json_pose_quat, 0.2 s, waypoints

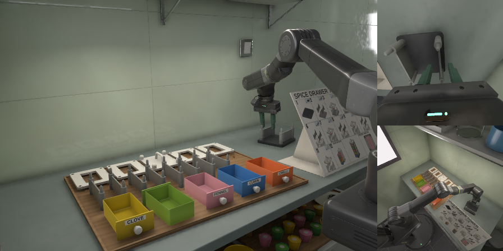R 736 -391 70, 4 -20 -98, 98 19 0, 40. Base. Camera -141 702 410, 78 -57 -24, -59 -80 -3
{"arm": {"position": [0.736, -0.391, 0.070], "rotation": [0.081, 0.633, 0.767, -0.064], "gripper": 0.040}, "base": [0.000, 0.000, 0.000]}

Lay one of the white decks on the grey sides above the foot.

{"arm": {"position": [0.736, -0.382, 0.117], "rotation": [0.080, 0.630, 0.770, -0.064]}}
